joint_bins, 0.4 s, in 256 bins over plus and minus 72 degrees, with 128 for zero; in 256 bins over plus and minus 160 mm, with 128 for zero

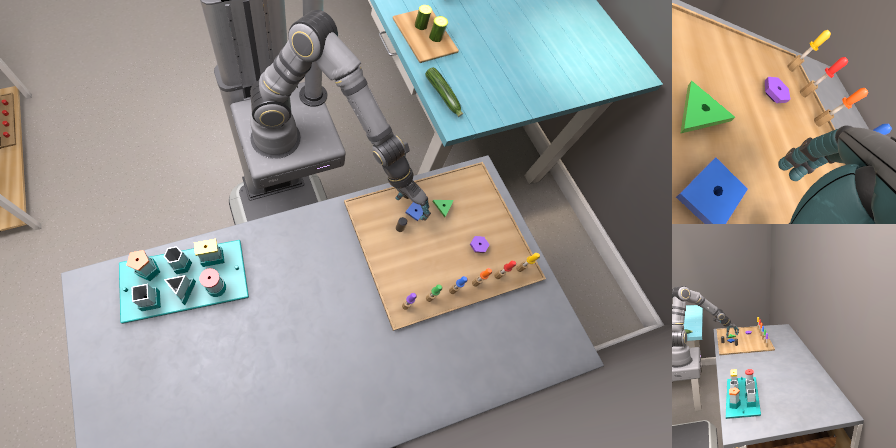R joints -78 20 -41 119 33 11 -20, 408 295 900, 0 -1 -100, 85 53 0, 75, tips 13 -4 105, 20 83 106, 6 83 106. Torso joints 516. Base. Camera 843 -128 1988, -38 17 -91, 33 94 4

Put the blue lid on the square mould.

134 136 138 124 133 124 127 236 128 128 128 128 128 128 128 128 128 128 128 128 128
